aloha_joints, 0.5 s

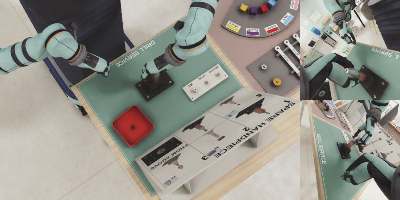R joints 24 33 -35 131 55 -99 56, 389 -86 77, 4 3 -100, 83 55 5, 2, tips 12 28 104, 13 48 105, 6 38 53. L joints 72 39 -65 81 126 -76 -35, 495 42 105, 0 1 -100, 22 98 1, 30, tips 13 -18 105, 20 -61 106, 5 -60 105. Torso joints 259. Base. Camera 835 -232 1234, -24 18 -95, 58 82 1
[1.251, 0.683, -1.126, 1.406, 2.201, -1.332, -0.611, 0.37, 0.013, -0.018, 0.105, 0.020, -0.061, 0.106, 0.005, -0.060, 0.105, 0.416, 0.572, -0.612, 2.288, 0.953, -1.724, 0.971, 0.03, 0.012, 0.028, 0.104, 0.013, 0.048, 0.105, 0.006, 0.038, 0.053, 0.259, 0.000, 0.000, 0.000]

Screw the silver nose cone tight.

[1.266, 0.825, -1.279, 1.854, 1.227, -1.083, 1.001, 0.37, 0.013, -0.018, 0.105, 0.020, -0.060, 0.106, 0.005, -0.060, 0.105, 0.418, 0.571, -0.612, 2.286, 0.953, -1.724, 0.971, 0.00, 0.013, 0.037, 0.102, 0.014, 0.040, 0.102, 0.006, 0.038, 0.053, 0.259, 0.000, 0.000, 0.000]
